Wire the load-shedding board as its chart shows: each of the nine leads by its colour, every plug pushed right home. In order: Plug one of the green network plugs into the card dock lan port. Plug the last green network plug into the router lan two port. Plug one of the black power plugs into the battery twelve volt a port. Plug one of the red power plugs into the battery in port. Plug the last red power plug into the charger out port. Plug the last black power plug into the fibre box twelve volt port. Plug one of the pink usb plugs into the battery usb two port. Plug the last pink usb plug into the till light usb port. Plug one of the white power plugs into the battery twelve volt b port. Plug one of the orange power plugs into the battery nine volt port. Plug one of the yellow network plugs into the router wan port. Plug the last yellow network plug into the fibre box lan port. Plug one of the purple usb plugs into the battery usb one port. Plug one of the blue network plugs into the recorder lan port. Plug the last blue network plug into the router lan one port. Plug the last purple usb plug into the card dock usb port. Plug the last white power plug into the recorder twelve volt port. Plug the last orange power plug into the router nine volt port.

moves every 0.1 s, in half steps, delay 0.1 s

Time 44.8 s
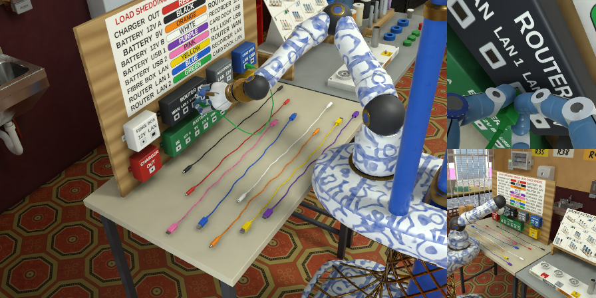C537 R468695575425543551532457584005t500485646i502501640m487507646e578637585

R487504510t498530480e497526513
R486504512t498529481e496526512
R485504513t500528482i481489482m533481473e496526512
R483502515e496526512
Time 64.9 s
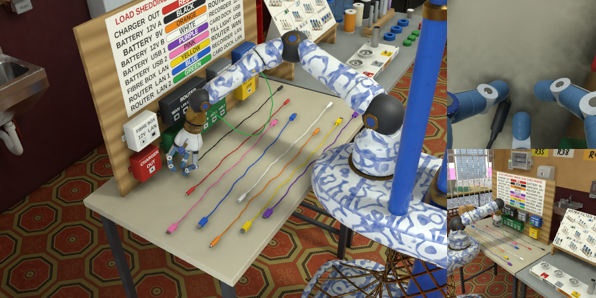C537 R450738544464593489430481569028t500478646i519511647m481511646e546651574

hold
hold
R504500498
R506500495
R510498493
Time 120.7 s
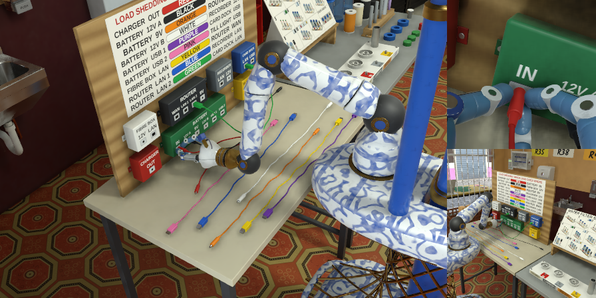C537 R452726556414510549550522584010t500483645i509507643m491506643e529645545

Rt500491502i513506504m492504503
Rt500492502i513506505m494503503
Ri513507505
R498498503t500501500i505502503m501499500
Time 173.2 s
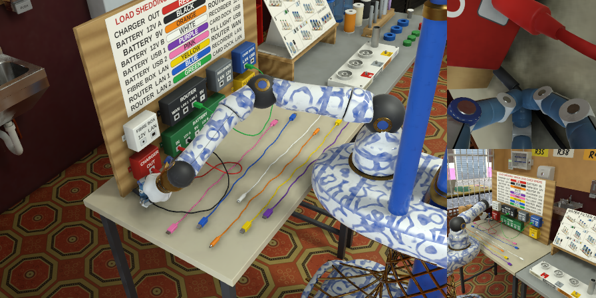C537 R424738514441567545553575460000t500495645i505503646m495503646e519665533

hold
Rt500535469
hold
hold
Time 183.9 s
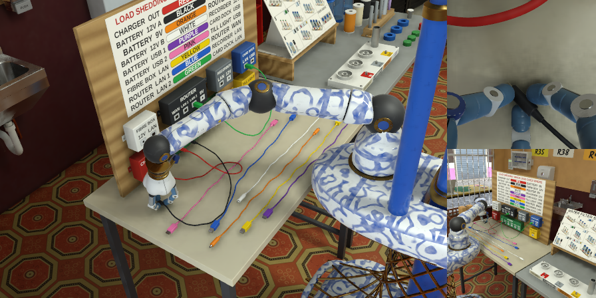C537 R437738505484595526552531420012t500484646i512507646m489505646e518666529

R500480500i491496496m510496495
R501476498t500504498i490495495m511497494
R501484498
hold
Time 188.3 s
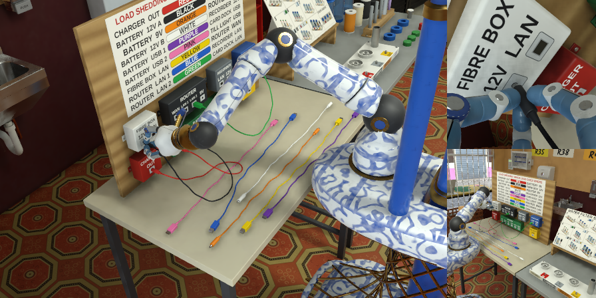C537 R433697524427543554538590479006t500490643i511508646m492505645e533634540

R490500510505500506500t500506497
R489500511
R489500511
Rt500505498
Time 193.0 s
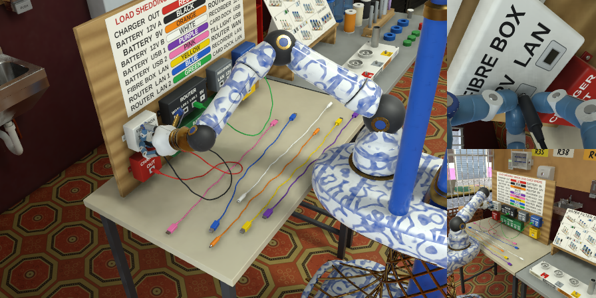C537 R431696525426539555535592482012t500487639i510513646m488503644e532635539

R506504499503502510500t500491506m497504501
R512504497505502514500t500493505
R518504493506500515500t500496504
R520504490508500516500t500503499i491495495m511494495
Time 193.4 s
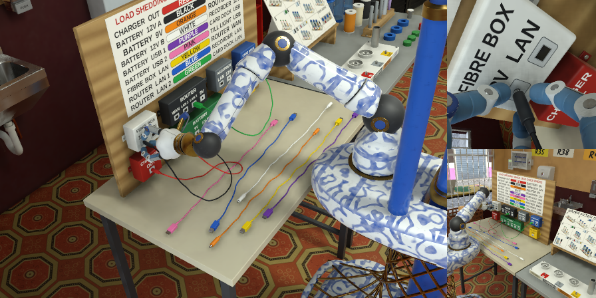C537 R433697525423531556527595484023t500479645i514509646m483511647e531636538

R521504486508500516500t500515492i480488486m522487486
R521504486508500516500t500500501i503502501m499500501
R519502489506500515500t500497503i510505504m492504503
R514502491504500511500t500496504i513507506m489505505
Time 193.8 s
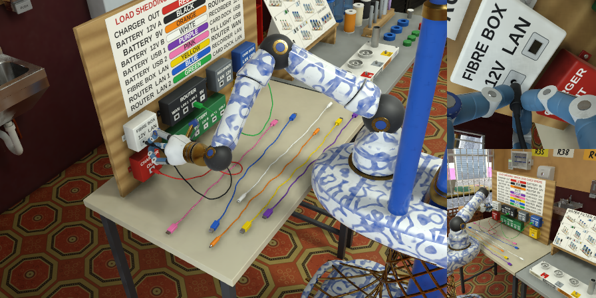C537 R437697522420519557515598490010t500483645i509505643m490506644e530637536

R509502494504502508500i507504502m494503502
Rt500500501i502501501m498501501
R501500498t500501500m501500500
Rt500501499i499499500
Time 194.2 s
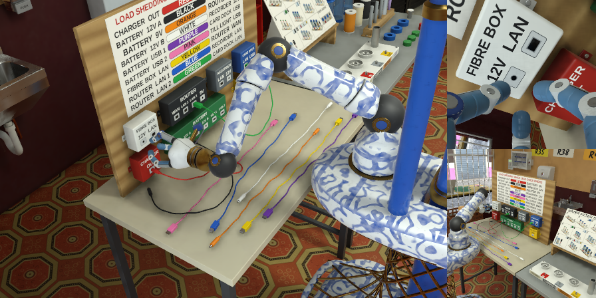C537 R439697521420514558511599492025t500480648i518510647m482510647e528638535

hold
hold
hold
hold
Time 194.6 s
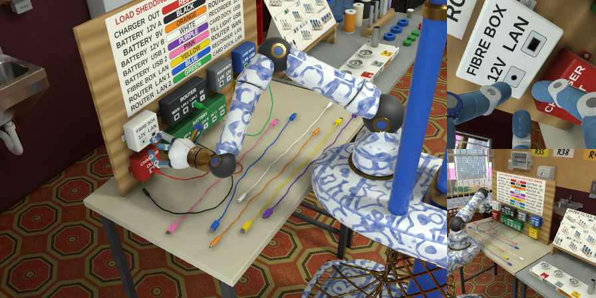C537 R439697521420514558511599492023t500481647i517510647m483510647e528638534

hold
hold
R508500496t500501500i498499499m502499499
R516500489500500497500t500504498i493496497m506496497
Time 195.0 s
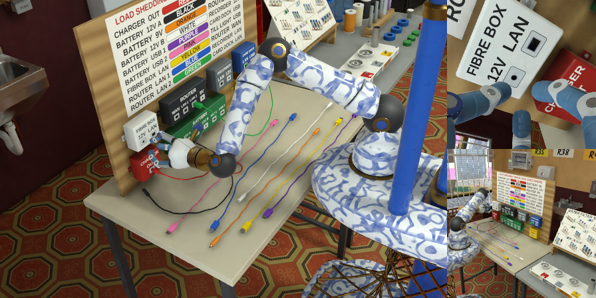C537 R439697521420514558511599492023t500481647i517510647m483510647e528638534

R523504480496500495500t500501500i499499500m501499500
R527514475491500488500t500504499i495497498m505497498
R518530476484500475500t500499501i502501501m498501501
R507542480475500463500i502501501
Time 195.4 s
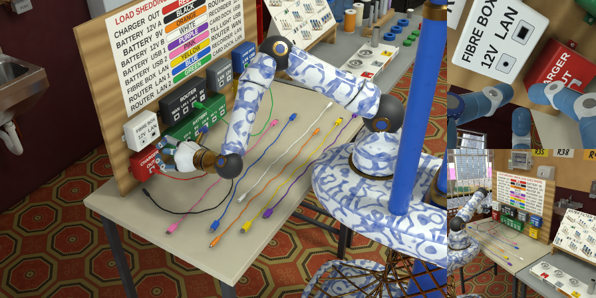C537 R444700516421522557518598487015t500484646i513507645m487508645e529637534

R499550482468498456500
R496554482465498453500
R495554484465498453500
R492550484467498454500
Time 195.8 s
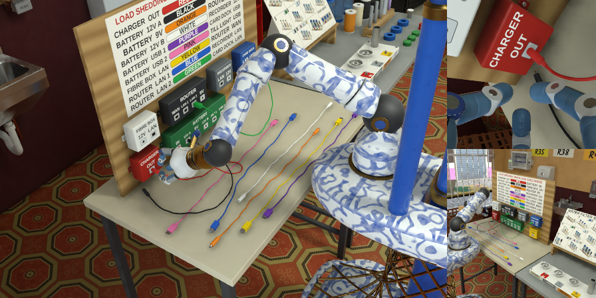C537 R444713512434558547548581466019t500482646i515508647m485509646e530638538

R494538488474498465500
R498522493483498479500
R500510497492500491500
hold
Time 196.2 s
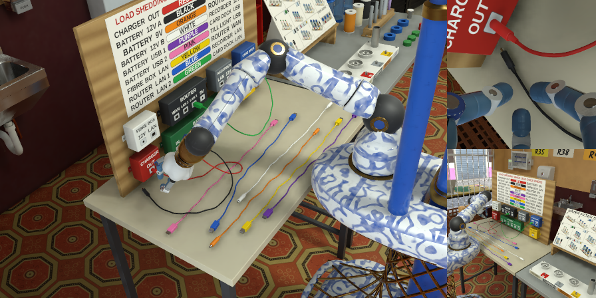C537 R444721509449578536564562455019t500482647i516509647m485509646e528643542

hold
hold
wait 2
R497500500502504501500e494510495
R491502498505512504500
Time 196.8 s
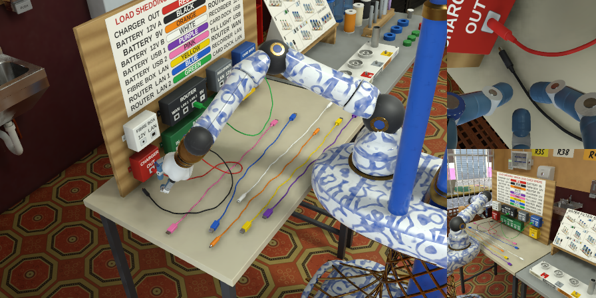C537 R444721509450579535564562454019t500482647i516509647m485509646e528643542

R483510499508522506500
R477520500513528510500
R474536505514530511500
R472544507513530510500
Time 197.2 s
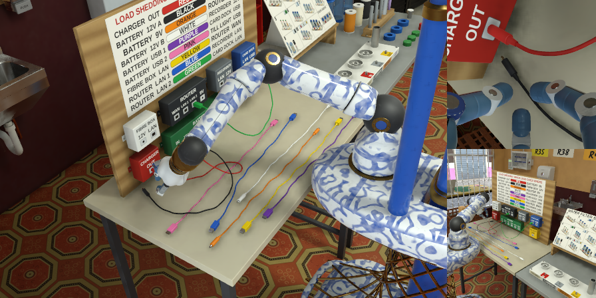C537 R440723510452574547554567449019t500482647i516509647m485509646e524648534

R477540507510524510500
R485530506507516508500
R495516504505508504500
R499504502
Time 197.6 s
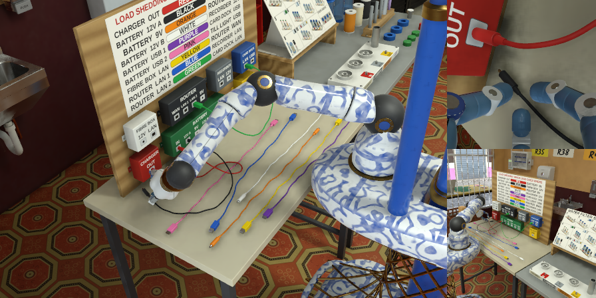C537 R435731511457568560540574445019t500482647i516509647m485509646e519658524

hold
hold
R497500500t500505500i495498500m504498500
R496502499
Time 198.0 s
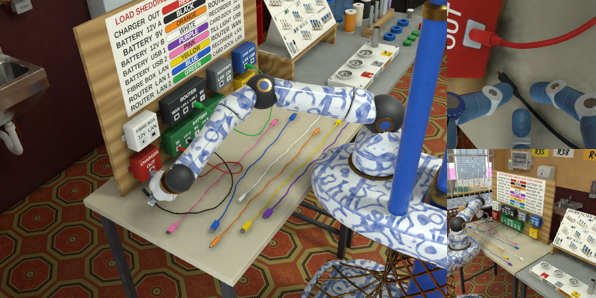C537 R435732512457567561539574446019t500482647i516509647m485509646e518659523

R493506500t500505500
R490508500499500502500t500505500i495497500m504498500
R487508500t500505500i495497500m504498500
R488508499t500505500m504498500
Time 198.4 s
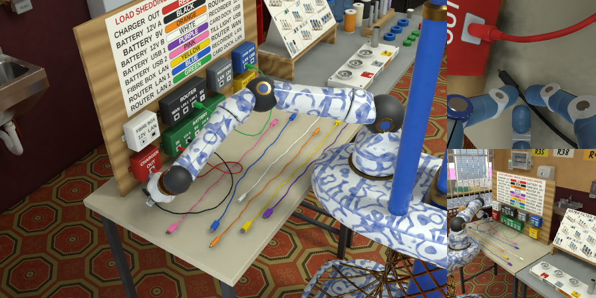C537 R433733511457567561539574445008t500489647i510506647m489506646e518661522

R487508497t500505500i495497500m504498500
R487508497t500505500i496497500m504498500
R487508500m504497500
R487510500t500503499i496497498m502498499
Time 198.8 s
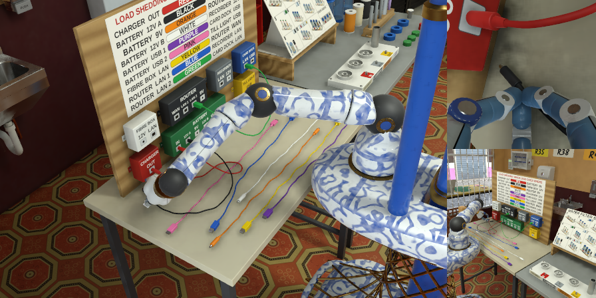C537 R430735511457567561539574445000t500493648i507504648m492505647e517664520

R491510498499500502500t500506497i492495496m506496497
R494508498i493496496
R497506500t500513493i484490490m514492491
Rt500527482i467481471m531482473
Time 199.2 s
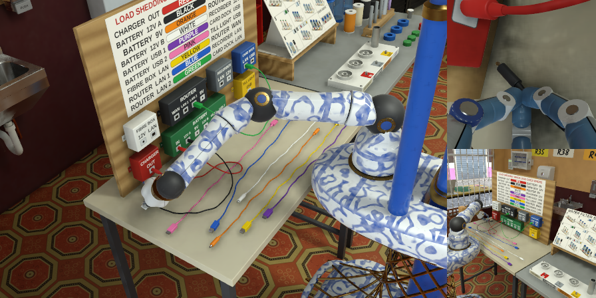C537 R428737511457567560538574445000t500493648i506504648m493504647e517667518

R500502500t500538467i457475447m541476450
Rt500539465i456474443m542476447
hold
Ri457474444
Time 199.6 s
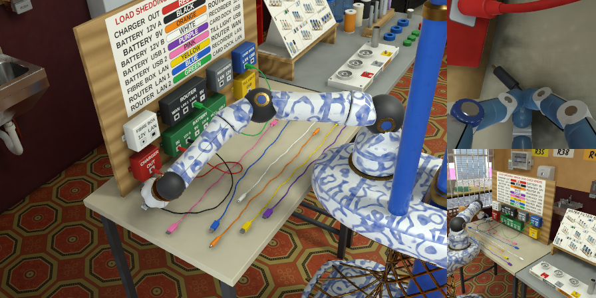C537 R428737511457567560538574445000t500496646i505504647m495504646e517667518

Rm541476448
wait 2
R502504501
R502506501
R500508500
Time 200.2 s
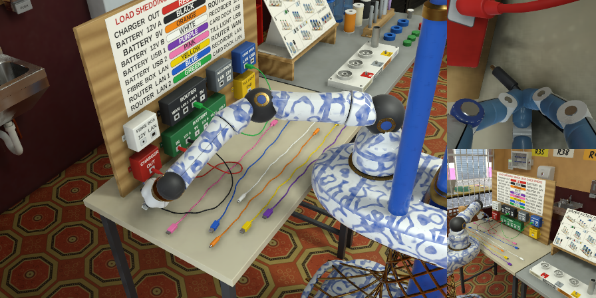C537 R428737511457567560538574445000t500496646i504503647m495504646e517667518

R500498500
hold
hold
hold
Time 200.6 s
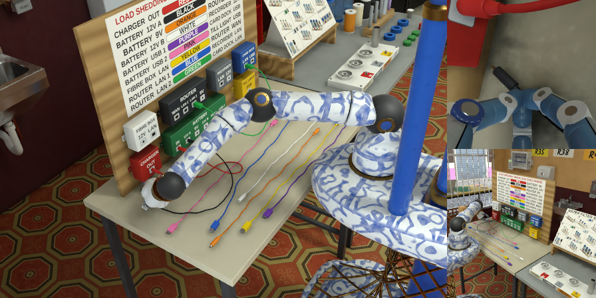C537 R428737511457567560538574445000t500496646i504504647m495504646e517667518

hold
hold
hold
R500502500
hold
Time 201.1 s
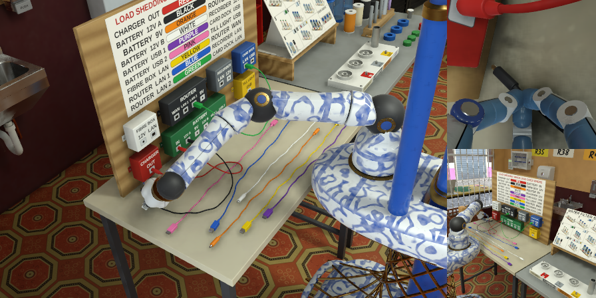C537 R428737511457567560538574445000t500496646i504504647m495504646e517667518

R504504498
R508504493
R514504488
R519502485
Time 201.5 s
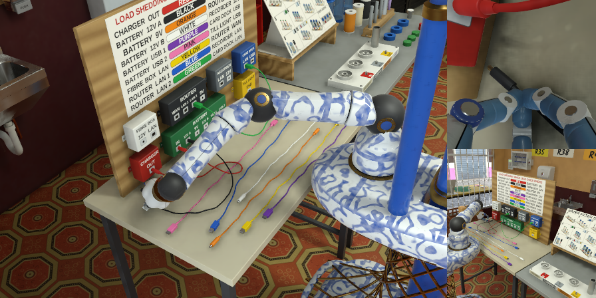C537 R429738510457567560538574445000t500496646i505503647m495504646e517667518

R522502481
R523502480
R523502480
R523502483
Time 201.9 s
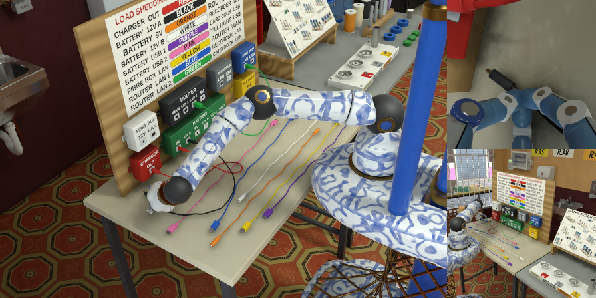C537 R433738507456567560538575445000t500496646i505503647m495504646e517665518

R525502481
R523502480
R523502480
R523502480500502497500
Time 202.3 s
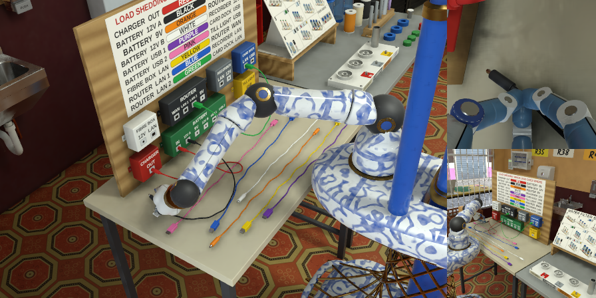C537 R438738503456567560538575445000t500496646i505503647m495504646e517663518

R522502481
R521502483
R517500488
R512502491
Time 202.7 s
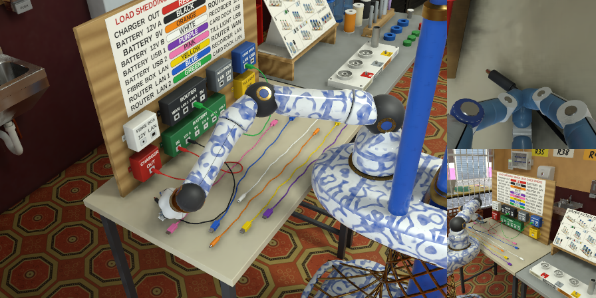C537 R443738499457567561538574445000t500496646i505503647m495504646e518661517

hold
hold
hold
hold
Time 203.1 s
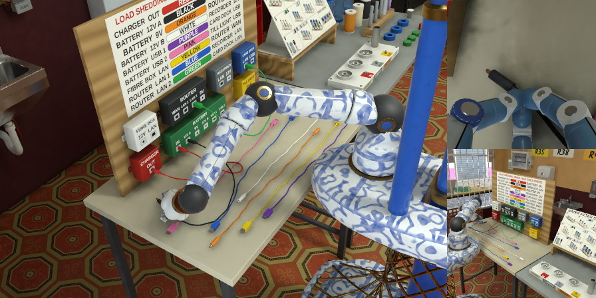C537 R444738498457567561538574445000t500496646i505503647m495504646e518661516

R501500498t500534470i460476451m538477455
R501496498t500516486i477486477m522487479
R500492500t500492498i503501496m496501497
R500488500t500483501i514508500m486508501
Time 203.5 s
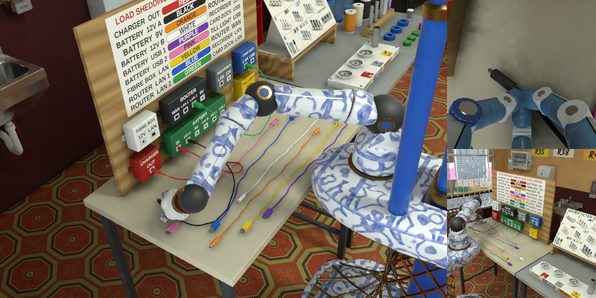C537 R444737498458567561538574445000t500494646i505503646m495503645e518661516

R500486500i514508501
R500486500t500489502m489507503
R499486502498500499500
R499486502497500498500
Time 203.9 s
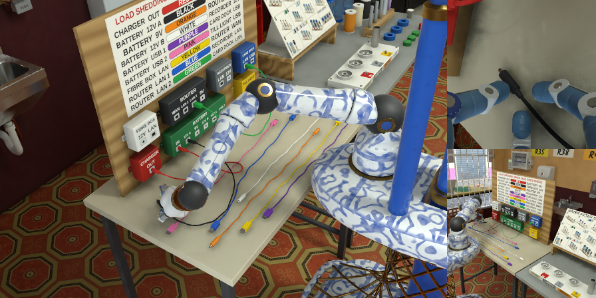C537 R444735498458567561538574445026t500479647i518510647m482510646e518659517

R496486505489500494500
R492486507481500488500
R489486511478500483500
R487486513473500482500
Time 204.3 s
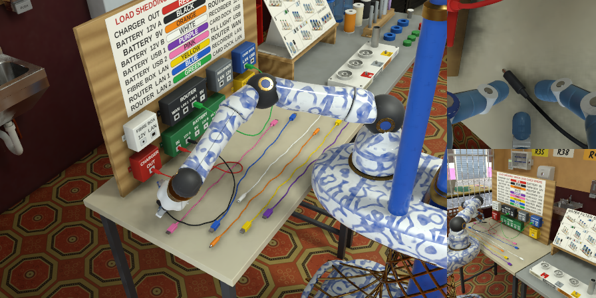C537 R443732499463576554543565438028t500478647i519511647m481511647e519657520

R489486511471498483500
R490486513472498481500
R487486513472500481500
R487486513473500482500
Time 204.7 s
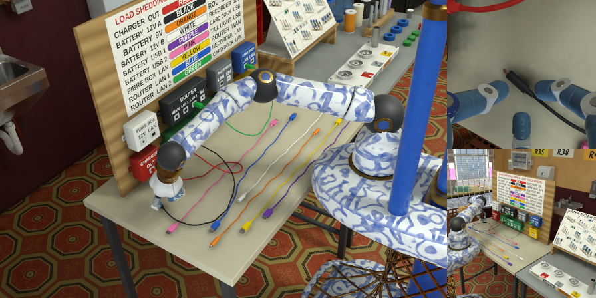C537 R441730501474590536551544427028t500478647i519511647m481511647e519657528

R490488513473500482500
R490490513475500483500
R493494510480500487500
R495496506489498491500
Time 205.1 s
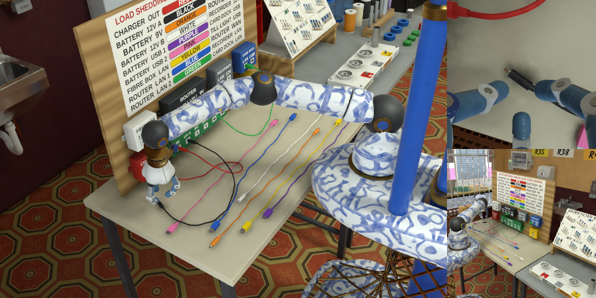C537 R439728503487597518556522420028t500478647i519511647m481511647e519661530

R498496503495500496500
hold
R500500500500500500500
hold
hold
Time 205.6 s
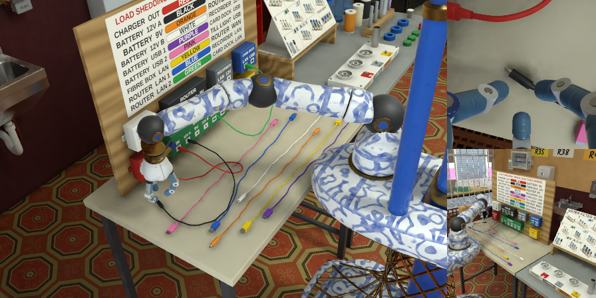C537 R439727504490598514557518420028t500478647i519511647m481511647e519662530

Rt500503500i497499500m502499500
R500502500t500504499i494497498m506497498
R500506500500502500500t500516493i479488489m520488489
R499508502t500501500i499499500m501499500
R499510502500502500500t500510495i488493493m512493493
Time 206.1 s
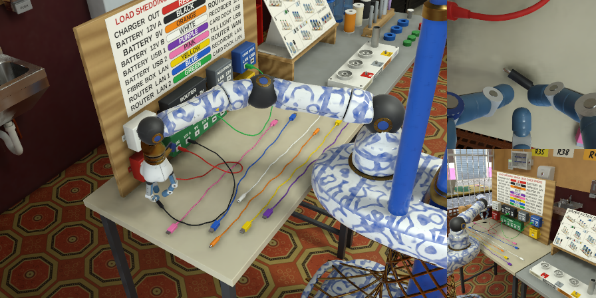C537 R438728504490598514556518419006t500487643i508505642m491505642e518663529

R500510500t500493504i509505505m492505505
R498508499502502501500
R498508499502504501500
R498510499
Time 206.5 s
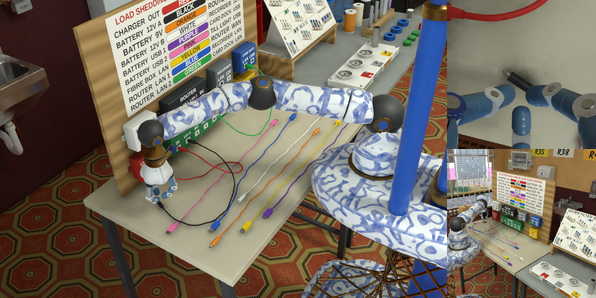C537 R438730504490598515555518418015t500483646i513508645m487507645e518664529

R499510502500502500500
R500510500
R500510500500502500500
R500510500
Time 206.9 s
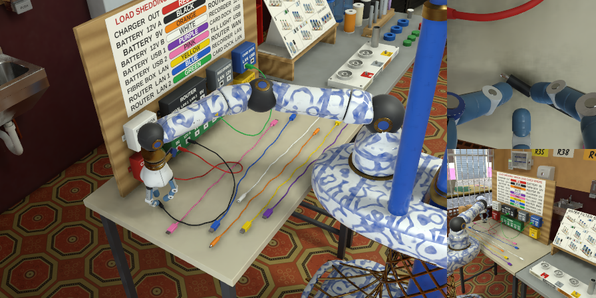C537 R438733504490598515553518418020t500482647i516509646m485509646e518665528

R500510500
R500508500
R500508500
R500506500
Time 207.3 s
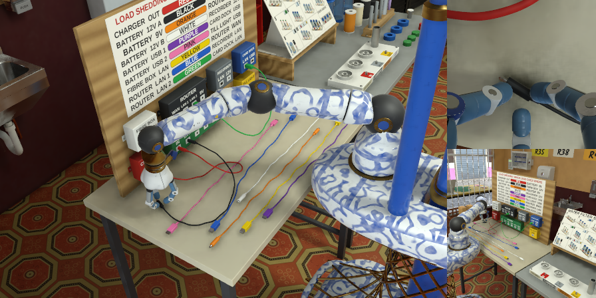C537 R438735504490598515553518417020t500482647i516509646m485509646e518666528

R500506500
R498506499
R498504499
R498504499
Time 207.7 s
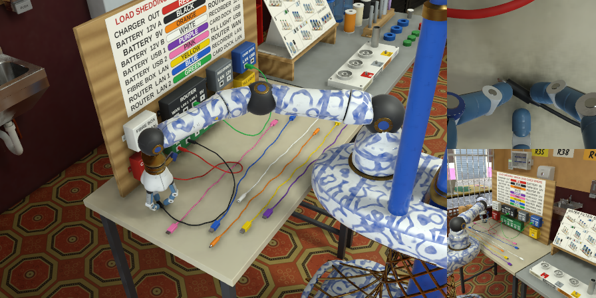C537 R437736503490598515553518417020t500482647i516509646m485509646e517667528

R500504500
R500500500
hold
hold
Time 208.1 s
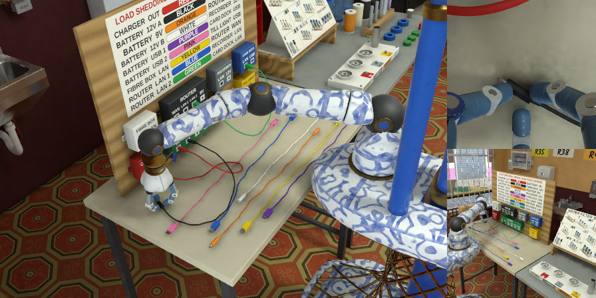C537 R437736503490598516553519417019t500482647i516509646m485509646e517667527

hold
R502500501
hold
hold
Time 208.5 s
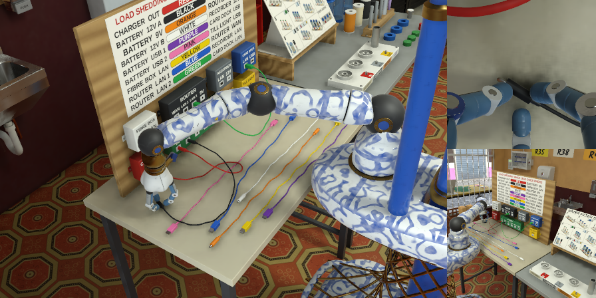C537 R437736504490598516553519417020t500482647i516509646m485509646e517667528

hold
R499498502
R499498504
R498500506
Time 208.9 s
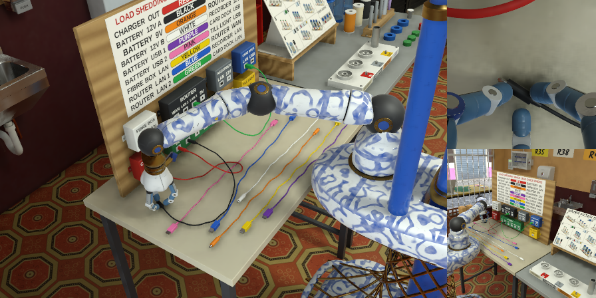C537 R437736504490598516553519417020t500482647i516509646m485509646e517667528

R498504503
R499508502
R499508502
R499508502
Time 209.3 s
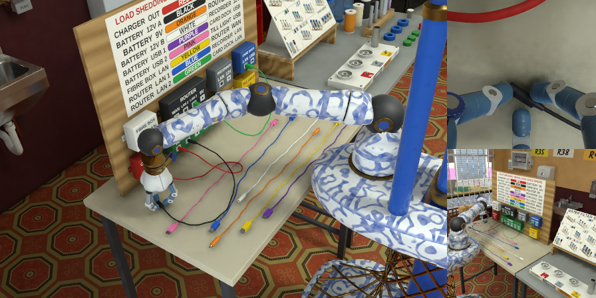C537 R437737504490598516553519417019t500482646i516509646m485509646e517668528

R499508502
R500508503
R499508504
R499508504
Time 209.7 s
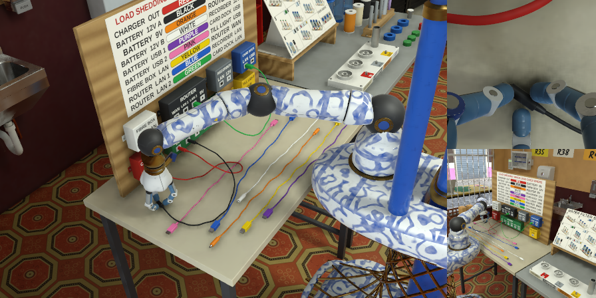C537 R437737505489598516553519417019t500483646i516509646m485509646e517668528

R499508502
Rt500498501
hold
Rt500498501
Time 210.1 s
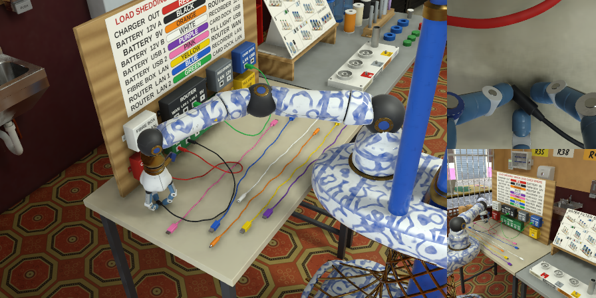C537 R436738505489598516553519417019t500482646i516509646m485509646e517668527

Rt500498502
Rt500498501i498499500m502499500
R500506503i496498501m503498501
Ri496498500m504498500
R499506502500502500500i496498500m504498500
R500506500504502501500t500498501m505497500
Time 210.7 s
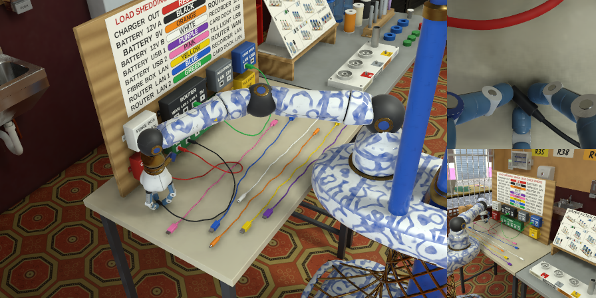C537 R436738506489598516553519417015t500482646i513508647m488507647e517668527

R500506500509500504500t500499501i498499499m501499499
R503504500512500507500t500503499i494496496m505497497
R503504500512500507500t500504499i492496496m506497496
R501500498510500507500i492496496
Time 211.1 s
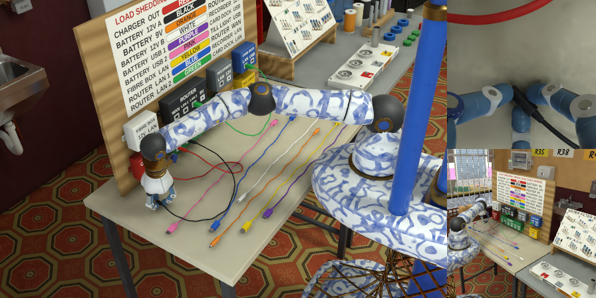C537 R436738506485596523551527419013t500483646i512507647m489506646e517667527

R500494500506500505500t500504498i492496496m507497496
R502486501t500505498i491495496m509496496
R500478500t500505498i490495495m510496495
R500476500m511496494
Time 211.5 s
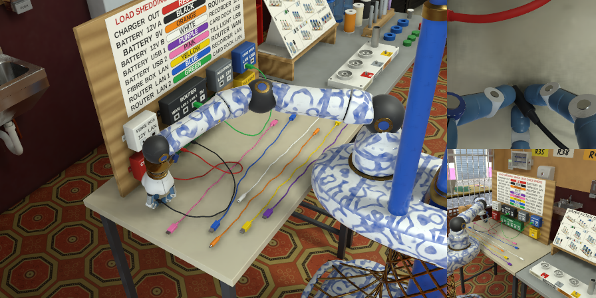C537 R436736506483595527551532420010t500485645i511505646m489505646e518665527

R500484500t500504498i489496494
hold
Rm510497495
hold
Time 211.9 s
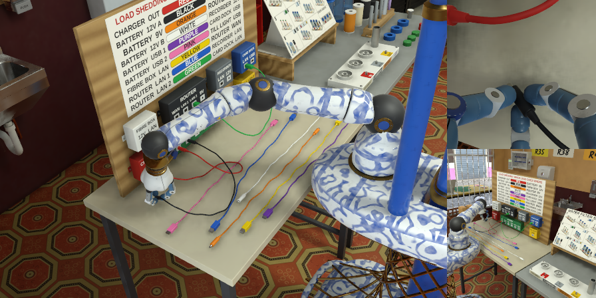C537 R436733506483595527551532420009t500486645i511505646m490505646e518663527

R502498501t500506497i487495493m513496493
R504488501505496504500t500509496i482493490m517493490
R506472502511492506500t500510495i481492489m518493489
R514448505519488512500i480492488m519492488
R521428509527484521500i479492487m520492487
